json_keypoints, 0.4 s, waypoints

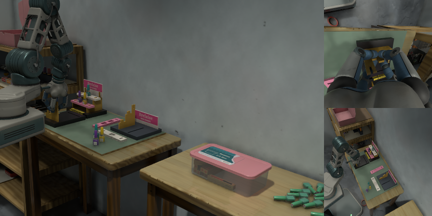R 465 164 93, 9 33 -94, 83 50 26, 8, tips 0 -13 157, 13 0 157, 0 13 157, -14 0 157. Camera -843 -1136 635, 85 45 -28, 48 -88 4
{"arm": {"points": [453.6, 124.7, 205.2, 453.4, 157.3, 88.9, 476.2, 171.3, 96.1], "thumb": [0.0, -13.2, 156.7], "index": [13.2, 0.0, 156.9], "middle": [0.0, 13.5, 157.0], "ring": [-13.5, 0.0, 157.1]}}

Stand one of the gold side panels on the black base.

{"arm": {"points": [453.8, 125.1, 196.5, 456.9, 159.5, 81.1, 473.4, 169.6, 86.3], "thumb": [0.0, -3.1, 151.6], "index": [-2.9, -1.0, 147.9], "middle": [0.0, -4.2, 146.3], "ring": [4.3, -1.0, 147.1]}}
